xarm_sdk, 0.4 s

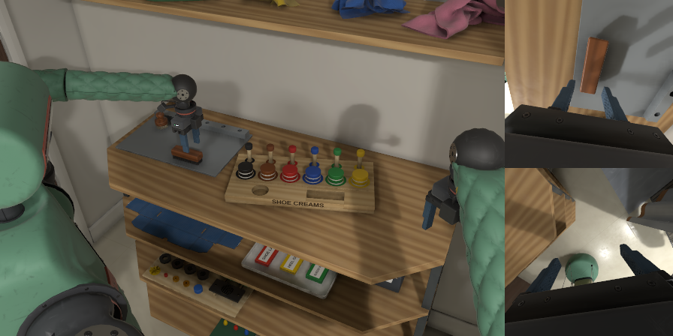R 752 -288 1080, 0 0 -100, 0 -100 0, 110. L 605 599 882, 0 -1 -100, 89 46 -1, 50. Camera 101 -636 1773, 41 68 -61, 84 -54 -5
right.set_servo_cartesian([751.9, -288.1, 1079.9, 179.9, 0.1, 0.0])
right.set_gripper_position(850)
left.set_servo_cartesian([605.2, 599.0, 882.2, -179.6, 0.2, 117.3])
left.set_gripper_position(387)

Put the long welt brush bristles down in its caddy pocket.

right.set_servo_cartesian([751.4, -288.2, 1080.2, 179.9, 0.1, 0.0])
left.set_servo_cartesian([592.6, 622.7, 871.4, -179.7, -0.1, 119.5])
